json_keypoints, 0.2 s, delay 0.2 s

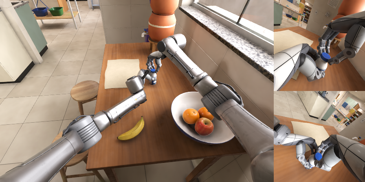R 821 -182 111, 0 -1 -100, 77 64 -1, 25, tips 15 30 133, 25 71 135, 6 72 135, -11 68 131. L 824 -184 57, 30 -81 -50, -94 -35 0, 34, tips 14 -24 134, 25 -74 135, 7 -75 135, -10 -72 131. Camera 138 -10 601, 72 -7 -70, -10 -100 0
{"right": {"points": [821.4, -181.2, 231.3, 803.9, -196.8, 111.5, 838.7, -167.9, 111.1], "thumb": [15.3, 30.3, 133.5], "index": [25.2, 71.5, 134.8], "middle": [6.0, 71.9, 135.0], "ring": [-11.1, 67.8, 131.4]}, "left": {"points": [787.3, -86.5, 117.2, 798.3, -193.3, 57.2, 848.9, -174.3, 57.1], "thumb": [14.2, -24.0, 133.7], "index": [24.6, -73.9, 135.0], "middle": [6.5, -74.6, 135.2], "ring": [-10.3, -71.5, 131.1]}}

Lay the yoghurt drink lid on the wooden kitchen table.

{"right": {"points": [821.1, -182.0, 237.4, 813.1, -194.8, 117.4, 829.3, -169.3, 117.4], "thumb": [15.3, 53.3, 126.5], "index": [23.2, 56.5, 130.9], "middle": [6.0, 65.6, 132.8], "ring": [-11.1, 68.3, 131.4]}, "left": {"points": [787.4, -86.0, 117.2, 805.4, -190.3, 57.4, 842.0, -176.7, 57.4], "thumb": [12.2, -55.9, 123.7], "index": [22.4, -57.5, 129.9], "middle": [6.3, -64.4, 132.0], "ring": [-10.7, -68.1, 130.0]}}
